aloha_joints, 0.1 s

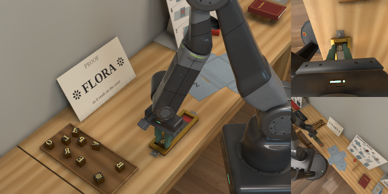R joints 2 37 122 0 20 -53, 358 -74 853, 0 0 -100, 78 -63 0, 23. Torso joints 479. Camera 412 769 1830, 0 -73 -68, -100 1 -1
[0.029, 0.653, 2.134, -0.005, 0.355, -0.917, 0.21, 0.479]

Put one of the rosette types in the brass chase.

[0.018, 0.652, 2.137, -0.004, 0.353, -0.906, 0.12, 0.479]
